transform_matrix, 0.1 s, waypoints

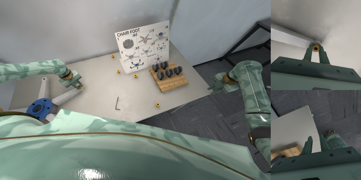R 473 -427 92, 0 0 -100, -91 -42 0, 24. L 360 481 43, 0 0 -100, 86 -50 0, 22. Base. Camera 114 12 617, 45 9 -89, 19 -98 0
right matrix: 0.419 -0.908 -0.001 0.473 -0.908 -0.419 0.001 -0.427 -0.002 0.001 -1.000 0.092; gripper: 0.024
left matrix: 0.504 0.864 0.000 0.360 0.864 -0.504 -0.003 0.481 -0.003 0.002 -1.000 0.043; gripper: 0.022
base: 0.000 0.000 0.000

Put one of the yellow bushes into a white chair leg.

right matrix: 0.424 -0.906 -0.004 0.474 -0.906 -0.424 0.001 -0.426 -0.002 0.003 -1.000 0.092
left matrix: 0.502 0.865 0.001 0.360 0.865 -0.502 -0.002 0.481 -0.001 0.002 -1.000 0.043; gripper: 0.042
base: 0.000 0.000 -0.001
